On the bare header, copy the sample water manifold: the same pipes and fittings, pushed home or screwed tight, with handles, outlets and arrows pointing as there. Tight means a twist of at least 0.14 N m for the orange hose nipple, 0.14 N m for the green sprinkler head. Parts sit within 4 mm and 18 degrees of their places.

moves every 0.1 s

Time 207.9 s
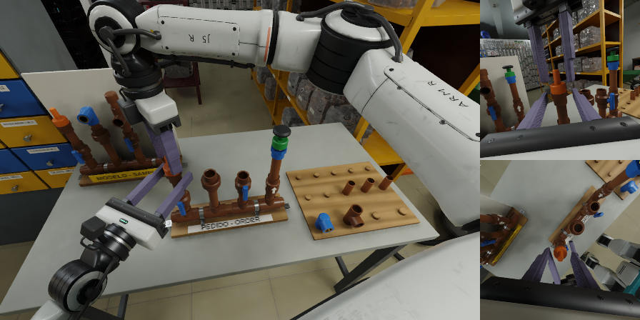C545 R456590330500600500566500425055e530527322 L458599334538500592592500462062e410611200 E476545

R507474501500487500500
R514482502500475500504
R521488503500462500500
R526491505500452500500
R527492505500448499500
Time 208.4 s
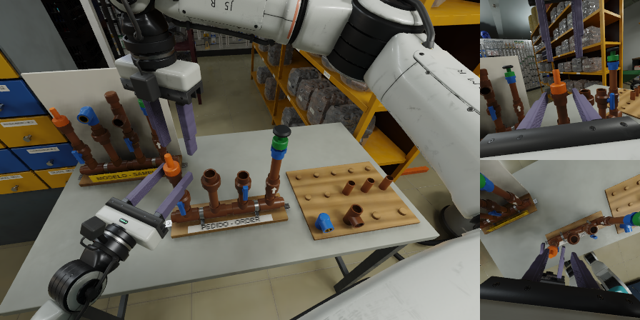C545 R465578332499600501596501473056e539524323 L458599334538500592592500462062e410611200 E476545

R526494504500448499500
R524495503500448499500
R524496503500447499500
R522496504500447500500e522495501
R522496504500447499500e521494500
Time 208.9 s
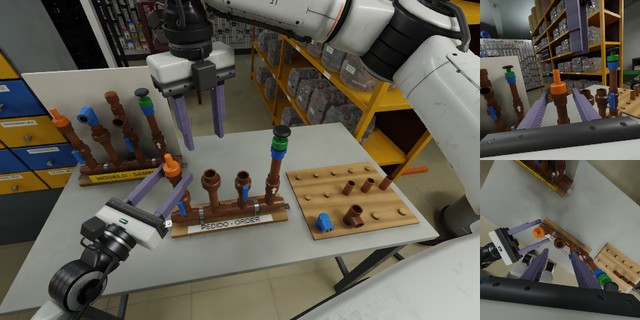C545 R478576334499600501574500568059e552525325 L458600334538500592592500462062e410611200 E476545

R522495503500447499500e519500500
R521496503500448499500e519500499
R521496503500448499500e520494497
R521496503500447499500e519496497
R521495503499447499500e517501498
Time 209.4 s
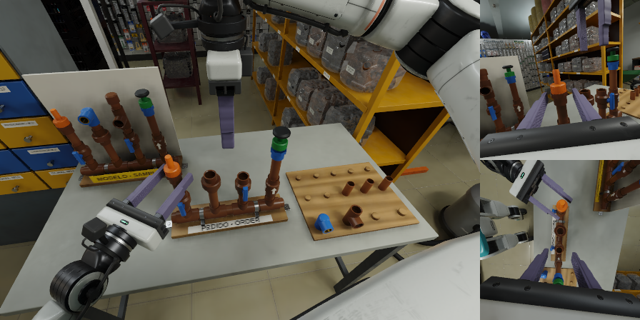C545 R490574336500600501481499598059e563524324 L458600334538500592592500462062e410611200 E476545

R521496503499447499500e519496496
R522496504500447500500e520495495
R523495504500447500500e519501496
R523495503500448499500e519500495
R524496504500448499500e521497493
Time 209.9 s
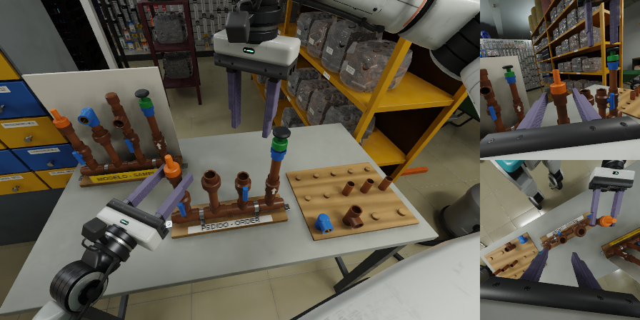C545 R503571338499600501406499535059e574523322 L458600334538500592592500462062e410611200 E476545

R525496504500447499500e521500493
R527496504500448499500
R526498504500454499500e520501492
R523500504500461500500e519498491
R517502503500472500500e514501494
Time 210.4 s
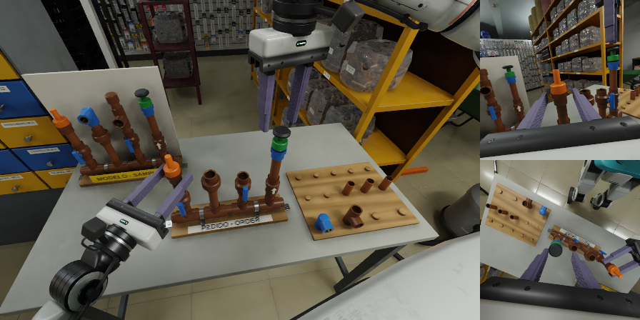C545 R517570340499600500415500447059e586524318 L458600334538500592592500462062e410611200 E476545

R510504501500484499500
R504503501500493499500
hold
hold
hold
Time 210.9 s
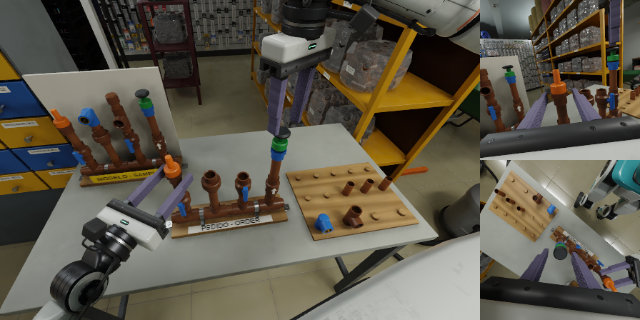C545 R520571341500600500424500435059e588525317 L458600334538500592592500462062e410611200 E476545

L496500493
L493500484
L490499473501501500500
L489499466501502500500
L500497469500503500500
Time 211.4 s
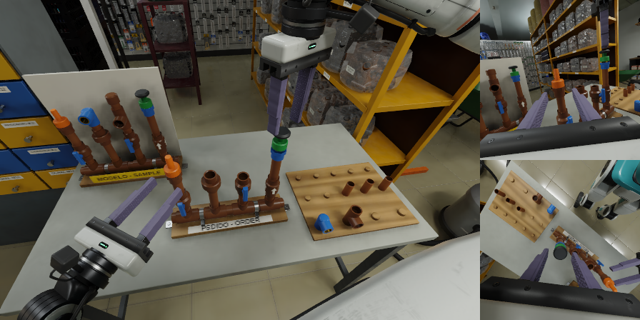C545 R520571341500600500424500435059e588525317 L454600321540500592592500460062e403606190 E476545

L516494477500504500500
L534491488500506500500
L547488497500508500500
L553488504500509500500
L554489508500510500500
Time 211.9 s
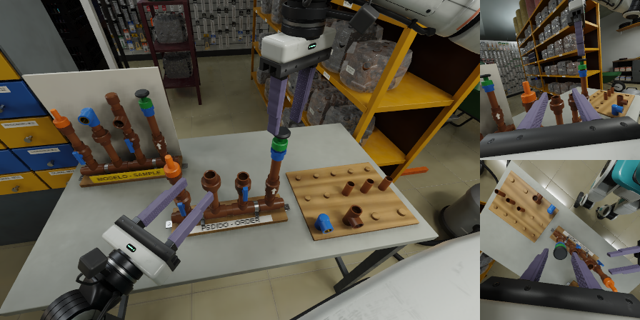C545 R520571341500600500424500435059e588525317 L476595318552500585585500448062e410611191 E476545

L554491512500510500500
L552493516500510500500
L550494520500510500500e513501548
L548496523500510500500
L541498523499508500500
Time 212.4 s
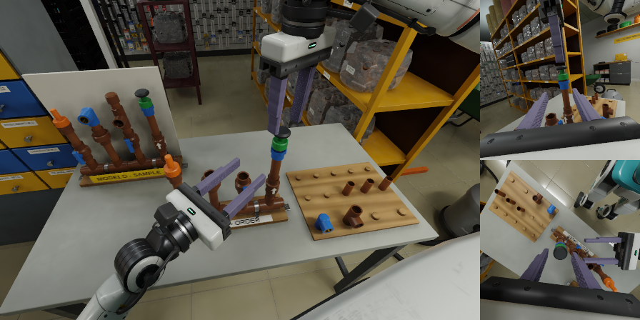C545 R520571341500600500424500435059e588525317 L502591328566499575575500434062e420613215 E476545

L533499520499506500500
L523499515
L513500510500501500500
L505500505500501500500
hold
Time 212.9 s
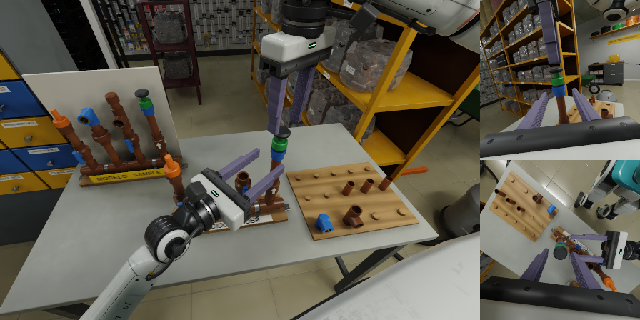C545 R520571341500600500424500435059e588525317 L513590335571500571571500429062e425611227 E476545

hold
hold
R499506500 L504500505
R498512501 L509500511
R498517501 L515499516
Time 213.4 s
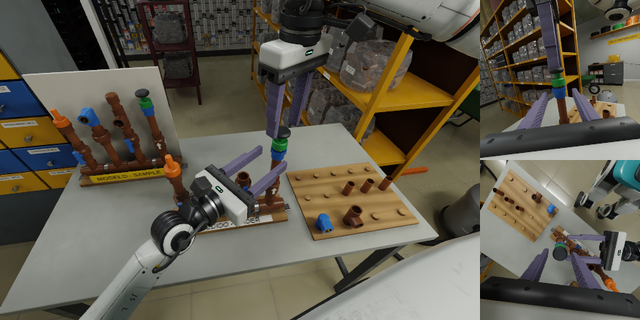C545 R519574341500600500424500435059e588526318 L516590338571500571571500429062e426610230 E476545

R498519501 L517499518
R499516501 L514499515
R500511500 L509500509
R500506499 L504500504
hold
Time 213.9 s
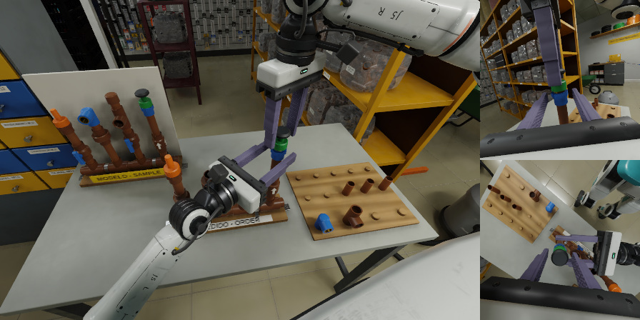C545 R519581341500600500424500435059e588529318 L521590344571500571571500429062e432608236 E476545

hold
L500500500500500500460
L500500500500500500460
L500500500500500500460
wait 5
L500500500500500500460
L500500500500500500490
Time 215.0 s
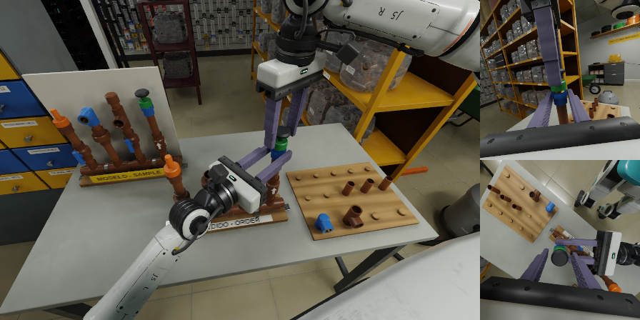C545 R519581341500600500424500435059e589529318 L521590344571500571571500429038e432608236 E476545

L500500500500500500490
L500500500500500500490
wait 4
R500500500500499500494
hold
R500500500500500500500
hold
R500500500500500500494
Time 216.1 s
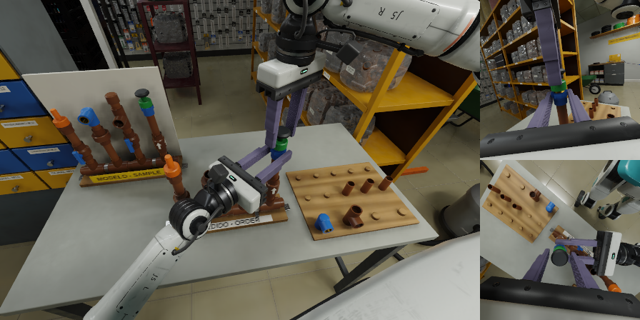C545 R519581341500600500424500435053e588529318 L521590344571500571571500429038e432608236 E476545

hold
R500500500500500500494
hold
R500500500500500500494
hold
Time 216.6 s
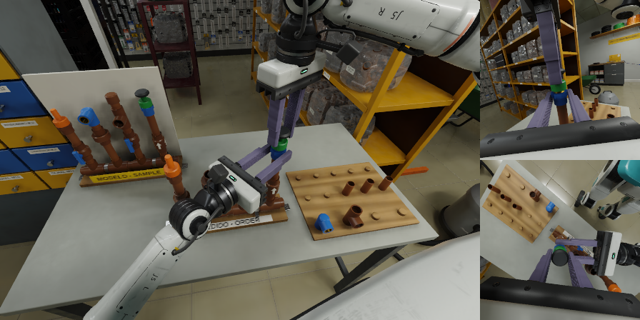C545 R519581341500600500424500435039e588529318 L521590344571500571571500429038e432608236 E476545

hold
hold
R500500500500508500494
R500500500500522500500
R500500500500536500500e500495499
R500500500500546500500
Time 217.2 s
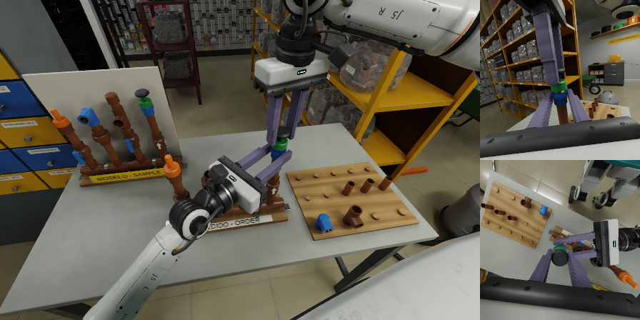C545 R519581341500600500407500462039e589528318 L521590344571500571571500429038e432608236 E476545

R500500500500551500500
R500500500500552500500
R500500500500553500500e500495499
R500500500500553500500
R500500500500553500500
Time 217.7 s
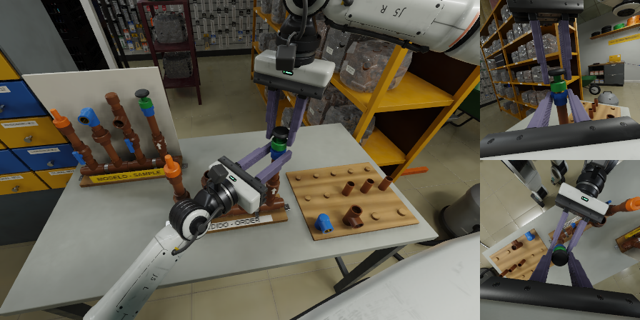C545 R519581341500600501413499549039e589526317 L521590344571500571571499429038e432608236 E476545

R500501500499553500500
R500500500499553500500e500495499
R500500500499553500500
R500500500500553500500
R500501500500553500500
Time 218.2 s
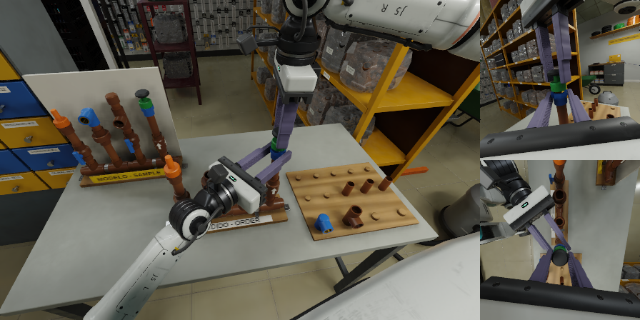C545 R519581341500600501507499600039e589525317 L521591344571500571571499429038e432608236 E476545

R500500500499552500500e499495499
R500500500499552501500
R499501500500553501500
R499501500500553500500
R499501500500553500500e499495499
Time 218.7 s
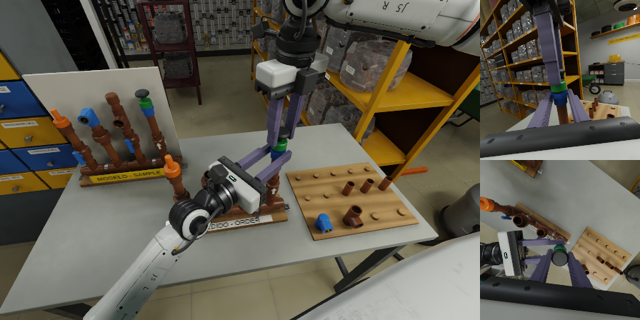C545 R519581341500600500588500547039e589523316 L521590344570500571571500430038e432608236 E476545

R499501500500553501500
R500501500500553501500
R500501500500553501500e500494498
R500501500500553500500
R499501500500552500500
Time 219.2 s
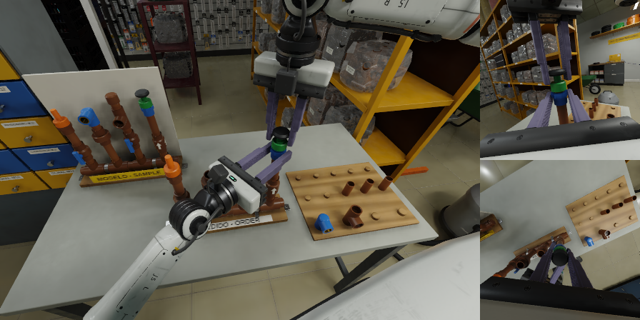C545 R519581341500600500586500449039e589520315 L521590344571500571571500429038e432608236 E476545

R499501501500548501500
R500501501500541501500
R500501501500528501500
R500501500500513500500
hold
